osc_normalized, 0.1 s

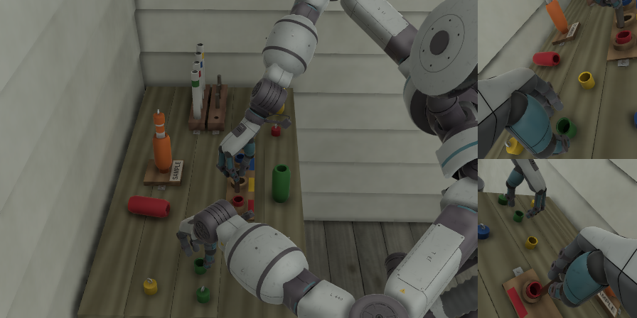R 690 -90 130, 0 0 -100, 85 52 0, 5, tips 21 44 153, 34 68 155, 8 69 155. L 781 184 61, -1 0 -100, -66 76 0, 47, tips 22 -24 153, 34 -92 155, 9 -91 154. Base. Camera 626 1314 1240, 3 -80 -60, -100 -4 0

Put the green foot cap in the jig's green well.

[-0.002, 0.021, -0.016, 0.000, 0.000, 0.000, 1.00, 0.000, 0.000, 0.000, 0.000, 0.000, 0.000, 0.000, 0.000, 0.000, 0.000, 0.000, 0.000, 0.000, 0.000, 0.000, 0.21, 0.000, 0.000, 0.000, 0.000, 0.000, 0.000, 0.000, 0.000, 0.000, 0.000, 0.000, 0.000]
